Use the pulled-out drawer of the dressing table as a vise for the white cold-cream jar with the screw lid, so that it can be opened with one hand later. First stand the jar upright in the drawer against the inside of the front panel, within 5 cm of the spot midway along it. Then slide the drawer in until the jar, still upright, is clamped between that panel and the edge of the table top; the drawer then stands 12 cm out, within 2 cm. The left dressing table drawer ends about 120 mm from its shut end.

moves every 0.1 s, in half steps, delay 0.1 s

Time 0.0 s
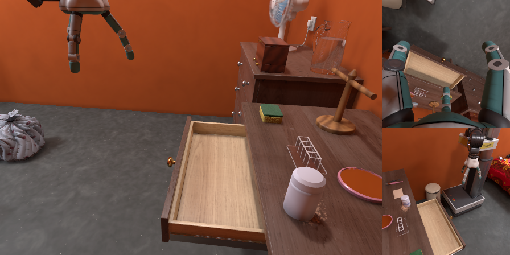C529 R448532389500600500510500600142t500418647i571541647m429541647e432471370

hold
R509500494502506498500t500504500i497498500m503498500
R525500485503518493500t500507500i494496500m506497500
R547498472504532489500t500510500i492495500m508495500
R566498462507544484500t500510500i491495500m509495500
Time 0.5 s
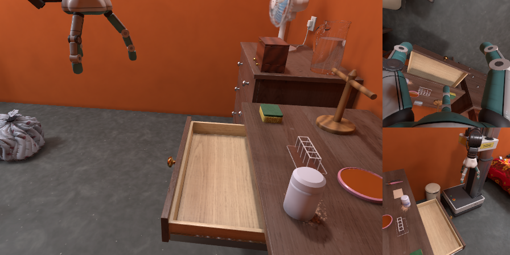C529 R453532386504600502522498598133t500425647i565537647m435537647e434471367

R586496450511556482500t500509500i491495500m509495500
R602492440516568478500t500506500i491495500m509495500
R611490434521574475500t500505500i497498500m503498500
R611486434526576476500t500505500i497498500m503498500
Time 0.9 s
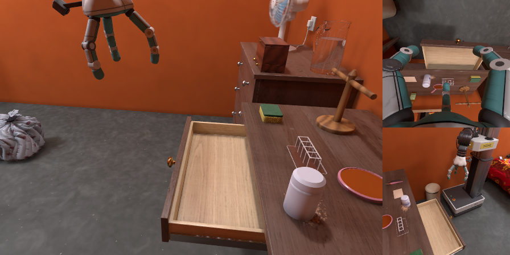C529 R474531375521598507561482577111t500435647i555531647m445532647e442471355

R611482434528574478500t500499500
R611478434532572479500t500505501i486492500m514492500
R609476433536572478500t500498500i500500499m500500499
R606472431539570480500t500502499i501501499m499500499
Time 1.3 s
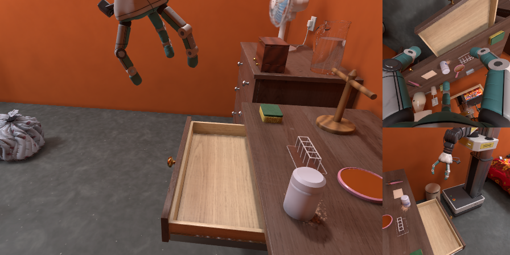C529 R497527361540591513586458530098t500439648i547527647m453527647e452471341

R607470433543568481500t500502499
R607468433545566483500i501501500
R603466432550564484500t500501500
R600462431554562485500
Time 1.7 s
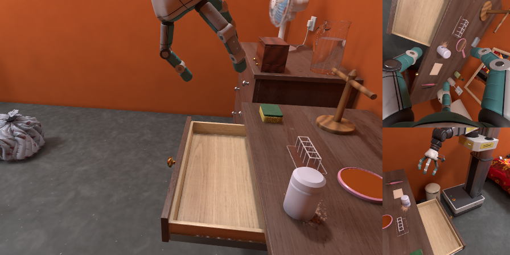C529 R519520348557580517581448474103t500440647i552530646m448530646e462471327

R593462436553554487500
R580464443547546488500
R561472457537534490500
R541478469527524494500
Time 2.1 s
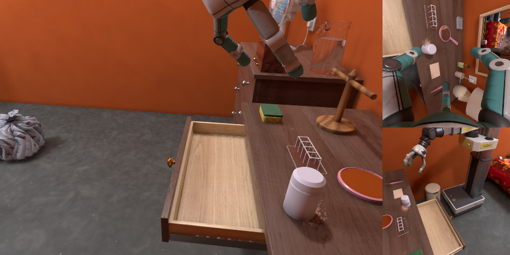C529 R537513336570569521562459433104t500440647i552530647m448530646e470471315

R523486483516514497500
R509494492
hold
hold
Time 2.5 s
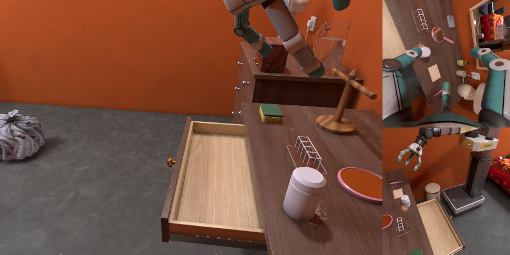C529 R540511333572566522557463426104t500440647i552530647m448530646e472471313

hold
R500502502
R500508500e500510502
R500520500e500520500
R500532500e498534500
R500542500e500540502
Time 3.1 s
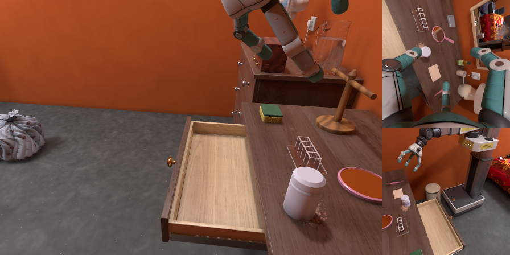C529 R540514334572566522557463427104t500440647i552530647m448530646e472474313

R500550500e502546502
R500558500e504546501
R500558500e505546503
R500556500e504546501
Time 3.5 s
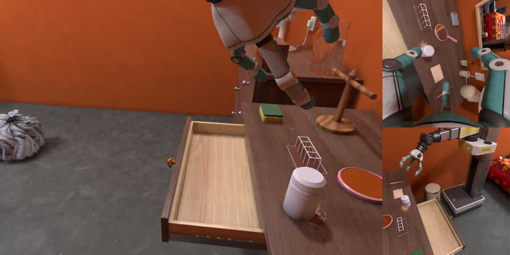C529 R540524334571567521557463427104t500440647i552530647m448530646e473484313

R500552500e500546500
R500552500e500546500
R500554500e500546500
R500554500e500546500
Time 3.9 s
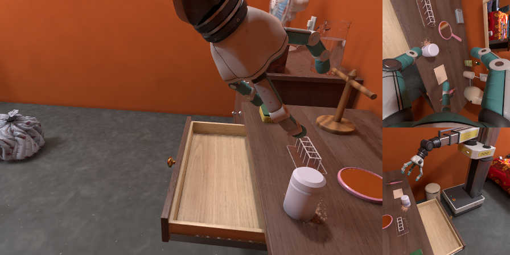C529 R540534334571567521557463427104t500440647i552530647m448530646e473494313

R500554500e500546500
R500552498e500546500
R500552498e500546500
R500552500e500546500
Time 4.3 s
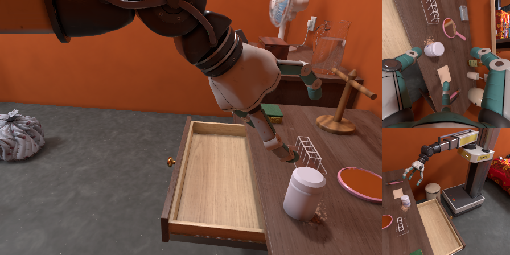C529 R540544334571567521557463427104t500440647i552530647m448530646e473504313

R500554500e500546502
R500554500e500546502
R500554500e500546502
R500552500e500546500
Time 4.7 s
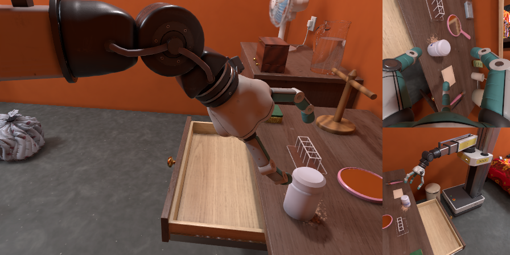C529 R540554334571568521557463427104t500440647i552530647m448530646e473514313

R500552500e500546500
R500552500e500546500
R500550500e500546500
R500544500e496546499
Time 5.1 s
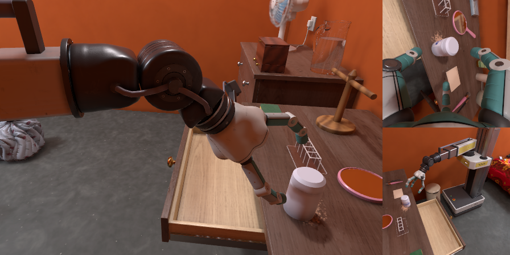C529 R540564334571567521557463427104t500440647i552530647m448530646e473524313

R500534500e494540499
R500522500e496524499
hold
hold
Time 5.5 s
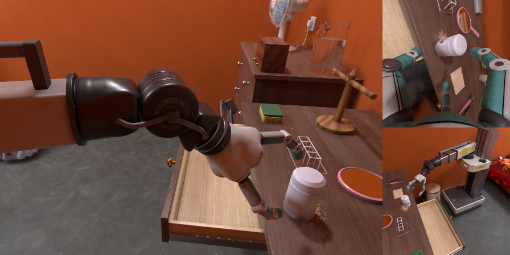C529 R540571334572566522557462427104t500440647i552530647m448530646e472530313

hold
R515500503t500503500i497498500m504498500
R533502510t500505500i496497500m505497500
R550504514500500502500i496497500m505497500
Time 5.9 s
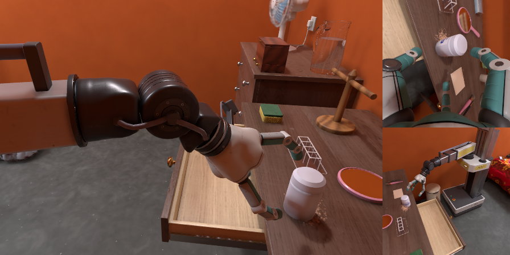C529 R541570334572566522557463427100t500441647i550529647m450529646e475530314

R557504517498500502500t500503500i496498500m504498500
R561504518t500502500
R561504520498502502500t500502500
R552504516t500499500
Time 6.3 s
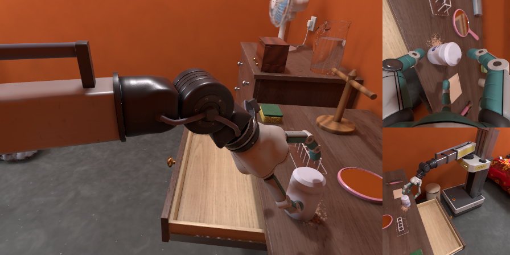C529 R553571338571567521557463427091t500446647i546527646m454526646e488530318

R541504512500500502500t500504500i492495500m508496500
R528502509t500501500i499500500m500500501
R520500506t500503500i497498500m503499500
R509500504t500499500i503502500m497502500
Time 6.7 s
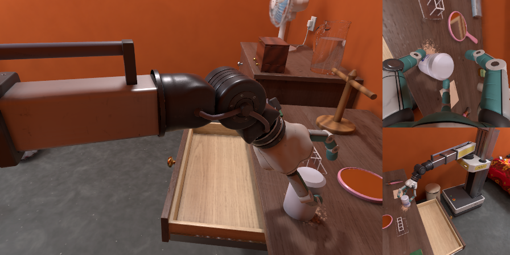C529 R561572340570569521558464427085t500448647i543525647m457525647e495530320

Rt500499500
Rt500499500
hold
Rt500502500i498499500m502499500
Rt500505500i495497500m505497500
Rt500509500i492495500m508495500
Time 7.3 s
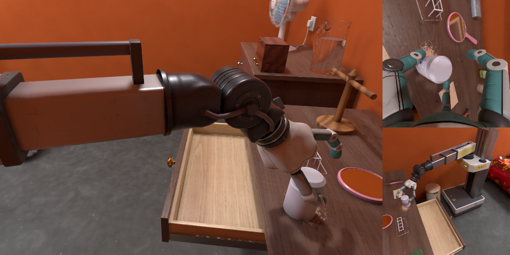C529 R562572341570569521558464427086t500448647i544526647m456526646e496530321

Rt500510500i491495500m509494500
Rt500511500i490494500m510494500
Rt500511500i490494500m499501500
Rt500499500i490494500
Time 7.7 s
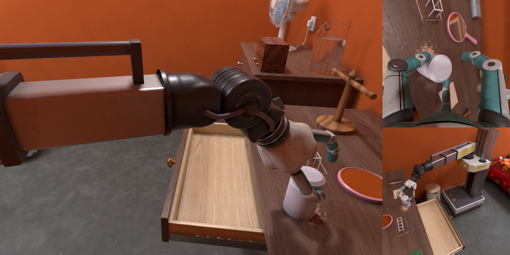C529 R562572341570569521558464427065t500459647i534519647m464521647e496530320

Ri490494500
Ri490494500
Rt500502500i495497500m501499500
Rt500510498i494497496m510494498
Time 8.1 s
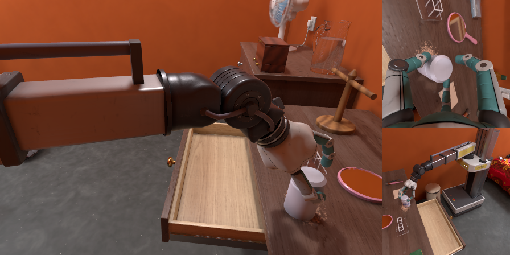C529 R562572341570568521557464427060t500457647i522513647m461523647e496530321

Rt500502500i499499500m501499500
Ri497498501
Ri499500502
Rt500502500i499500500m502498500
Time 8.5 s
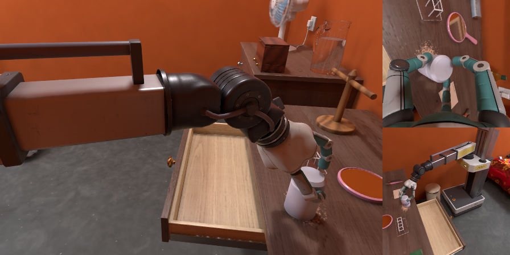C529 R562572341570568521557464427055t500460647i519511647m462523647e496530320

Rt500510498i492495496m511493498
Rt500516496i485491491m519488495
Rt500519494i482489489m523486492
Ri488493492m520484492
